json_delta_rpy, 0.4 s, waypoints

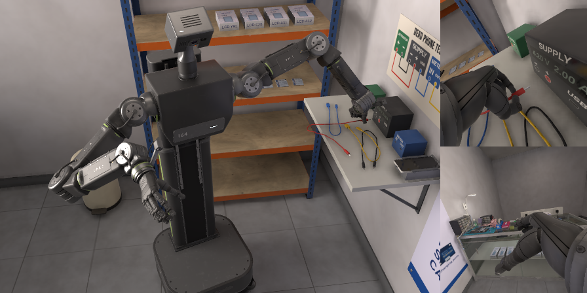R 517 -205 296, 60 61 -52, 80 -52 30, 81, tips 13 -10 103, 18 89 104, 3 90 105, -11 90 102, -24 88 86. L 129 749 40, 10 28 -96, 95 -32 0, 1, tips 14 -28 91, 15 -46 92, 6 -38 53, -9 -36 47, -18 -36 42. Base. Camera 1234 -362 1026, -74 29 -60, 39 92 -4

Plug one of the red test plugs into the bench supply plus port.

{"right": {"position": {"x": 0.0, "y": 0.5, "z": 0.1}, "rotation": {"roll": 0.0, "pitch": -0.1, "yaw": 0.0}}, "left": {"position": {"x": 6.6, "y": 21.7, "z": -8.7}, "rotation": {"roll": -0.9, "pitch": 0.6, "yaw": -0.9}, "grip": 0.00, "thumb": {"thumb_x": 1.0, "thumb_y": -12.0, "thumb_z": -6.0}, "index": {"index_x": 2.1, "index_y": 11.0, "index_z": -7.0}, "middle": {"middle_x": 0.0, "middle_y": 0.0, "middle_z": -0.1}, "ring": {"ring_x": -0.5, "ring_y": 0.5, "ring_z": 0.4}, "little": {"little_x": 0.3, "little_y": 0.0, "little_z": -0.1}}}
